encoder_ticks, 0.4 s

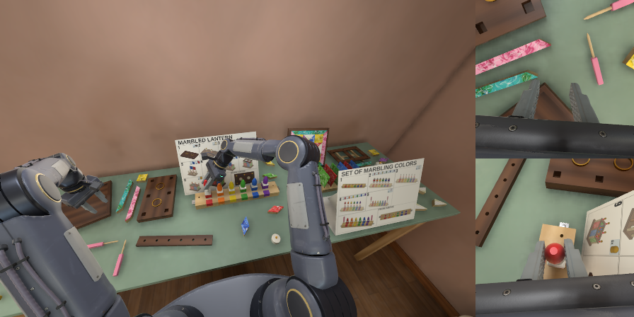R joints -4 56 15 71 7 59 -93, 551 33 133, -14 60 -79, 97 23 0, 24. L joints 5 38 -33 70 3 67 -148, 513 461 159, 0 0 -100, -89 45 0, 40. Torso joints 573. Base. Camera 56 -17 733, 72 -16 -67, -21 -98 0
2002,2687,2213,2851,2133,2715,985,24,2107,2478,1669,2843,2081,2806,359,40,573,0,0,2048

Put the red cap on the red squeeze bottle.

2006,2690,2213,2852,2132,2714,981,19,2107,2478,1669,2843,2081,2806,359,40,573,0,0,2048
